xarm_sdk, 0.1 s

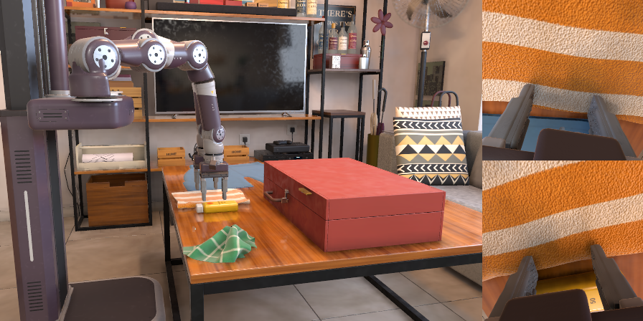R 415 31 36, 0 0 -100, 100 -2 0, 62. L 415 199 34, 0 0 -100, -100 0 0, 62. Base. Camera 169 -1345 423, 24 95 -18, 97 -24 0
right.set_servo_cartesian([415.2, 31.1, 36.3, 179.9, -0.1, 89.0])
right.set_gripper_position(559)
left.set_servo_cartesian([415.1, 199.0, 34.2, -179.9, 0.1, -90.2])
left.set_gripper_position(561)
base.move(0.0, 0.0, 0.0)

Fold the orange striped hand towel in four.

right.set_servo_cartesian([415.1, 31.4, 28.0, 179.8, -0.1, 89.0])
left.set_servo_cartesian([415.2, 197.9, 26.3, -179.9, 0.1, -90.2])
base.move(0.0, 0.2, 0.0)
